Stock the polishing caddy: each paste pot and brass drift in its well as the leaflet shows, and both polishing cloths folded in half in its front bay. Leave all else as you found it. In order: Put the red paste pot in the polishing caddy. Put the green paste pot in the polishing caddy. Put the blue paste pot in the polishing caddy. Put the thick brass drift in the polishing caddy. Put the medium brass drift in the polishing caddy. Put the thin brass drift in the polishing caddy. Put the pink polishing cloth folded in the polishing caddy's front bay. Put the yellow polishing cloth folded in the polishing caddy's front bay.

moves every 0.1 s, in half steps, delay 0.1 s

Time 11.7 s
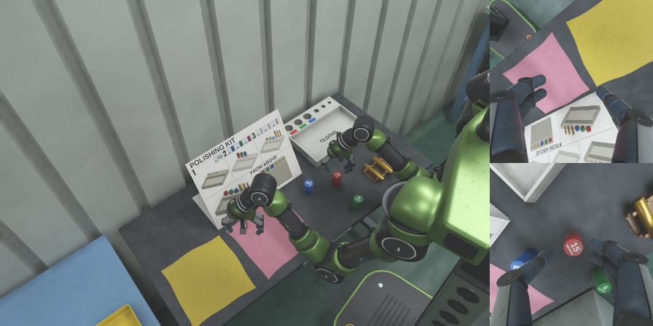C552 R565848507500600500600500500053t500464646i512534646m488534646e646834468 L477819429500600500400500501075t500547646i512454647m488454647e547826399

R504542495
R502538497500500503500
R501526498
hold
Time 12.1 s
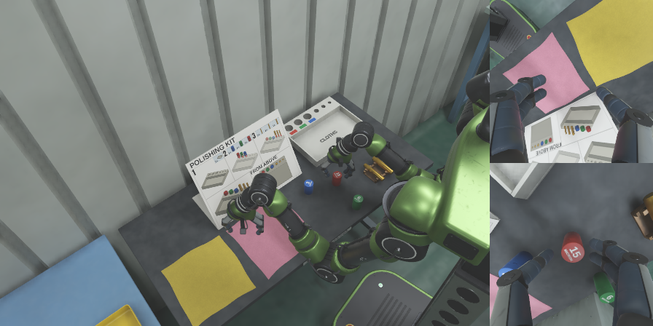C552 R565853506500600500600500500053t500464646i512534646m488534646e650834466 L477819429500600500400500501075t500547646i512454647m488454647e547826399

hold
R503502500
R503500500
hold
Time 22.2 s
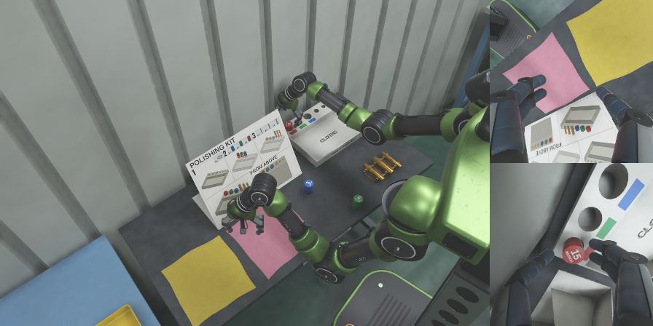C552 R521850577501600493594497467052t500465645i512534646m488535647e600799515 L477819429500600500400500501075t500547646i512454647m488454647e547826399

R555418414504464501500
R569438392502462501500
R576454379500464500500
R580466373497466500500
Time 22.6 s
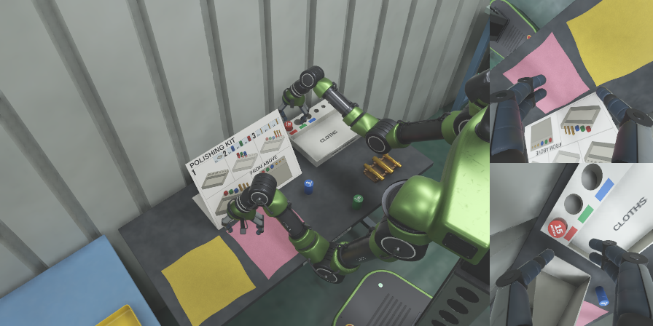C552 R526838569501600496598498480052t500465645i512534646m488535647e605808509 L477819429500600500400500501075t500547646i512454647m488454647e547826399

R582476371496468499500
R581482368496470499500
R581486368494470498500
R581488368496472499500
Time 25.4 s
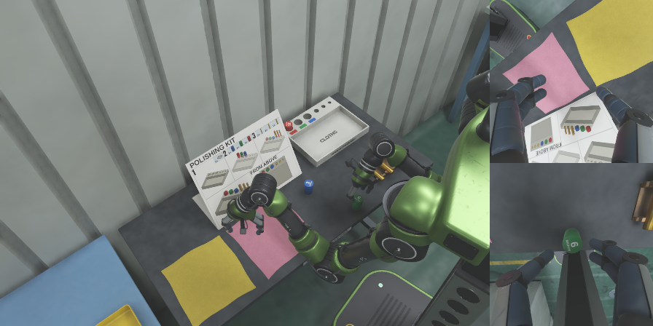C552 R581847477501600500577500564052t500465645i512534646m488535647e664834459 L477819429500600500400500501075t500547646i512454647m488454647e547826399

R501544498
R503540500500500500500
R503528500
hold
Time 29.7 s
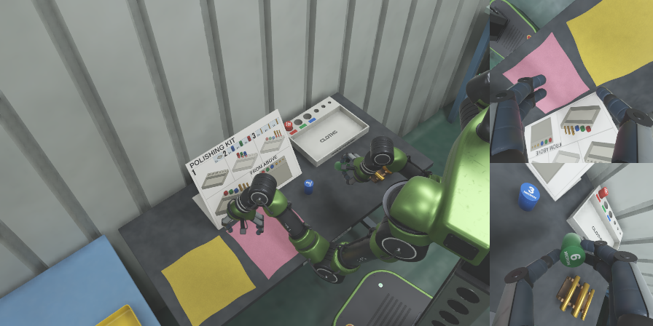C552 R569835501462566564508433574027t500478644i512522646m488522646e662834462 L477819429500600500400500501075t500547646i512454647m488454647e547826399

R468484583542436487500
R468484583539436484500
R466486585538436483500
R467486588537436480500
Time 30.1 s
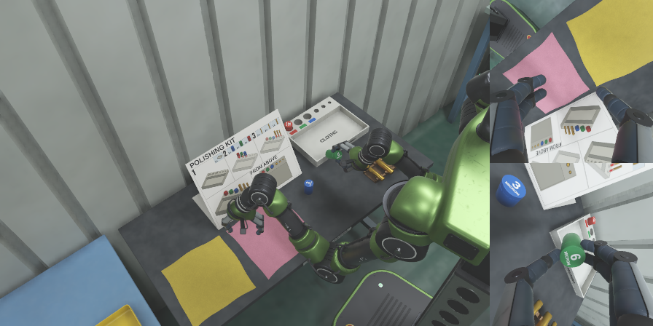C552 R564832514444555562481419555027t500478644i512522646m488522646e658834462 L477819429500600500400500501075t500547646i512454647m488454647e547826399

R467486588536436479500
R468486589535436476500
R467486588534436475500
R467488588532436474500
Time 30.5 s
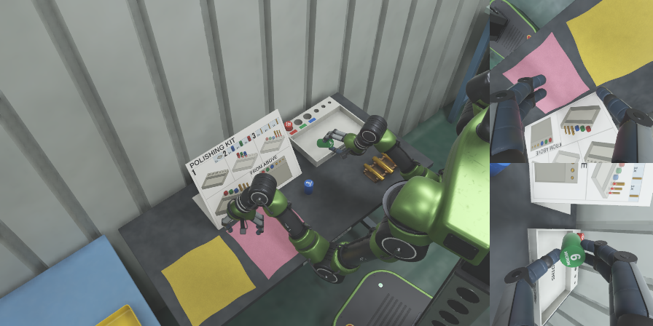C552 R558830528430551550457414528027t500478644i512522646m488522646e650834466 L477819429500600500400500501075t500547646i512454647m488454647e547826399

R466488589530436473500
R467488588530436470500
R467488588527436468500
R466488585525436466500
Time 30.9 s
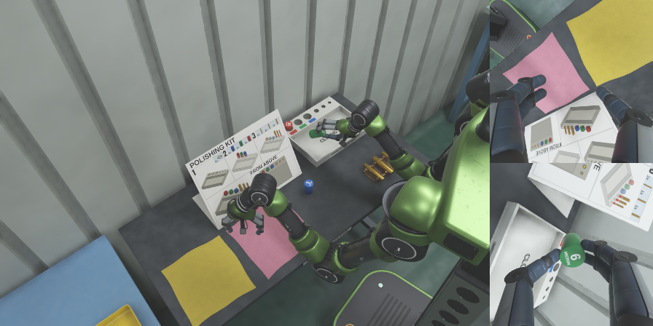C552 R552829541423555533441419496027t500478644i512522646m488522646e639833476 L477819429500600500400500501075t500547646i512454647m488454647e547826399

R468488583524436465500
R467490580524436465500
R467490580524438465500
R467492578523438462500
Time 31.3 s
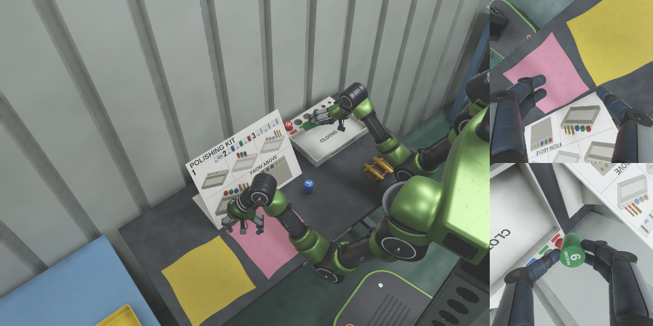C552 R546828554426565515434433465027t500478644i512522646m488522646e627827489 L477819429500600500400500501075t500547646i512454647m488454647e547826399

R469494574522438461500
R469496572520438460500
R470498567518438459500
R469500564518438459500
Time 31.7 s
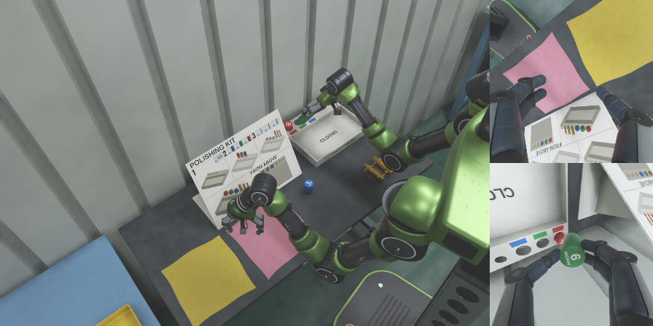C552 R541827566438579499439452437027t500478644i512522646m488522646e617819501 L477819429500600500400500501075t500547646i512454647m488454647e547826399

R470504560518440459500
R472508557518440459500
R473512552518440459500
R475516546518440459500
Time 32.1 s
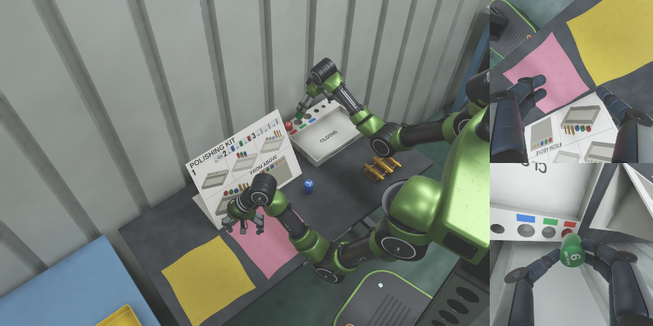C552 R537829575459591490456471415027t500478644i512522646m488522646e607809510 L477819429500600500400500501075t500547646i512454647m488454647e547826399

R478522539520440457500
R480528530520442457500
R484538521519448462500
R490546513518456469500
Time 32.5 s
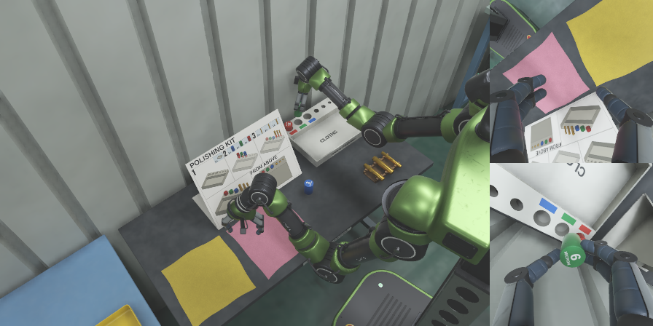C552 R533832582485598490481487403027t500478644i512522646m488522646e599800514 L477819429500600500400500501075t500547646i512454647m488454647e547826399

R495556506513470480500t500518494m500482494
R499560502
R503546500
hold
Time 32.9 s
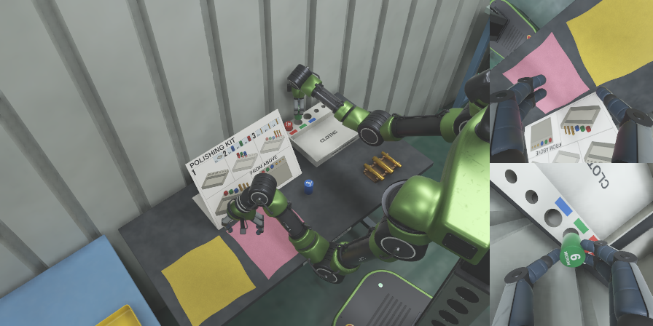C552 R532840584500600495499495400027t500478644i512522646m488521646e596798513 L477819429500600500400500501075t500547646i512454647m488454647e547826399

hold
R501502498
hold
R501498498
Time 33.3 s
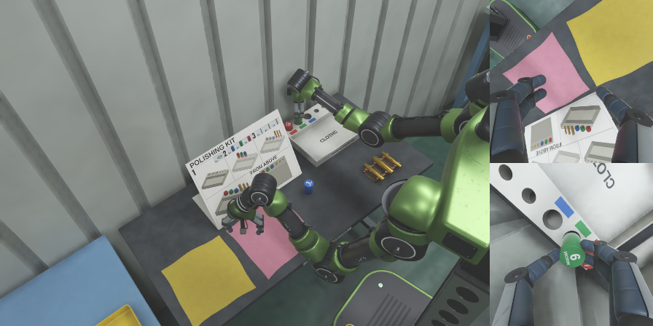C552 R532844584501600496499496400027t500477644i512521646m488521646e597799512 L477819429500600500400500501075t500547646i512454647m488454647e547826399

R501498498502500501500
R502500497505498504500
R505502494506498505500
R505504494506500505500
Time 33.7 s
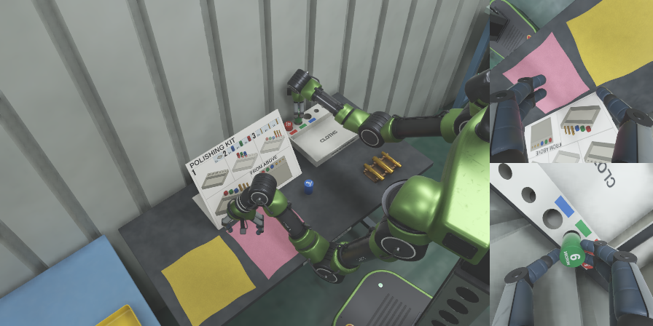C552 R532844584500600496499496400027t500477644i512521646m488521646e597799512 L477819429500600500400500501075t500547646i512454647m488454647e547826399

R504504495
R502506497
R501510498
R501514498
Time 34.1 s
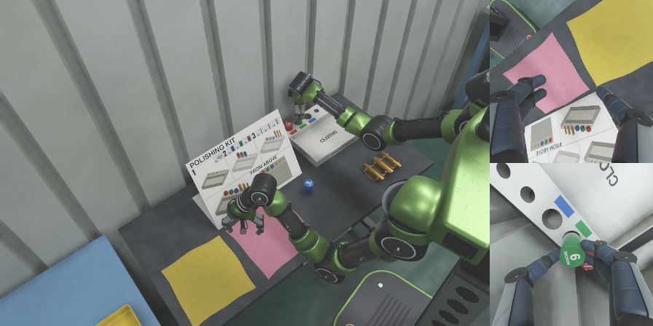C552 R532845584498600499500499400027t500477644i512521646m488521646e599802511 L477819429500600500400500501075t500547646i512454647m488454647e547826399

R501514498
R502514497
R502514497
R504514498
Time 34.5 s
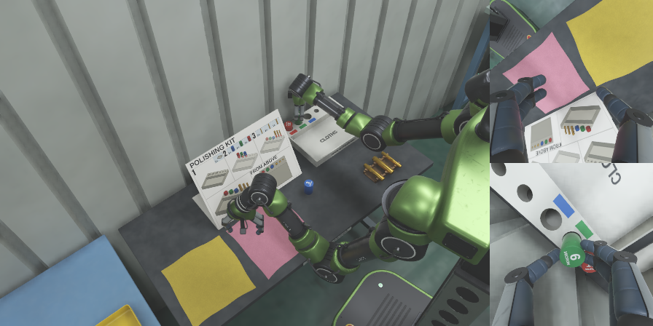C552 R532847584498600499500499400027t500477644i512521646m488521646e599802510 L477819429500600500400500501075t500547646i512454647m488454647e547826399

R503514500
R503514500
R501514498
R501514498
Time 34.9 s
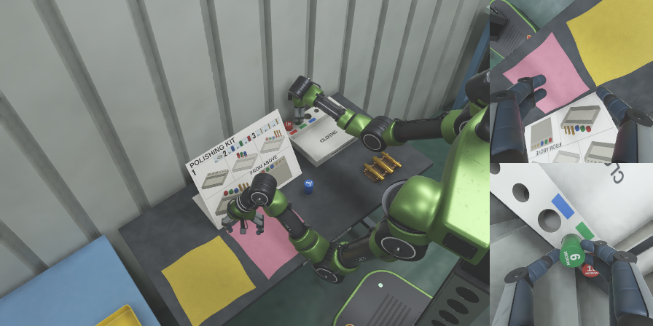C552 R532850584498600499500499400027t500477644i512521646m488521646e599802510 L477819429500600500400500501075t500547646i512454647m488454647e547826399

R501514498
R503512500
R503512500
R503512500
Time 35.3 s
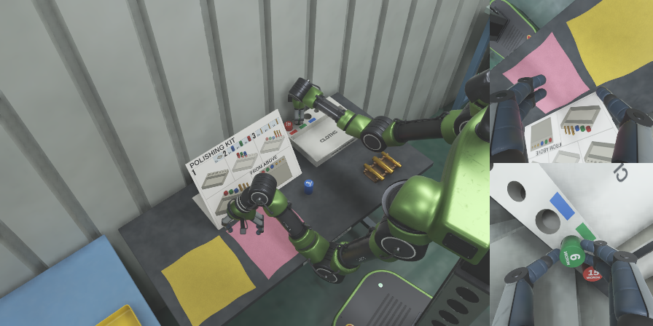C552 R532852584498600499500499400027t500477644i512521646m488521646e599802510 L477819429500600500400500501075t500547646i512454647m488454647e547826399

R502514497
R502512497
hold
hold
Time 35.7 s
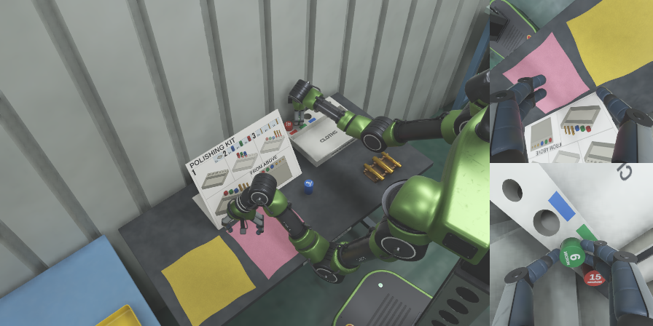C552 R532855584498600499499499400027t500477644i512521646m488521646e599803510 L477819429500600500400500501075t500547646i512454647m488454647e547826399

hold
R501498498
hold
hold
hold
